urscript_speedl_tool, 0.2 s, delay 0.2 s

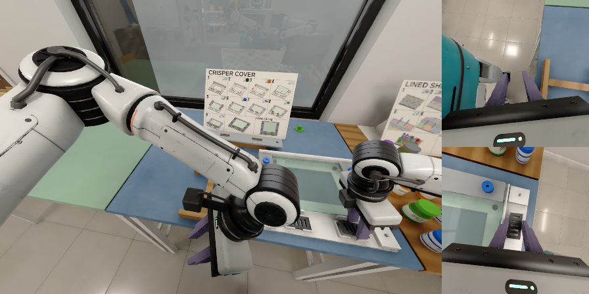R 385 453 135, 36 92 -18, -14 -13 -98, 35. L -60 402 77, -49 87 -6, -12 0 99, 38. Base. Camera 497, 0 71 71, 100 0 0

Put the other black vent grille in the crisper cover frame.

speedl(in_tool([-0.014, 0.001, 0.019, 0.16, 0.18, 0.11]), a=5) # right
rq_move(254) # right
speedl(in_tool([0.000, 0.000, 0.000, 0.00, 0.00, 0.00]), a=5) # left
rq_move(179) # left
set_base([0.000, 0.000, 0.00])
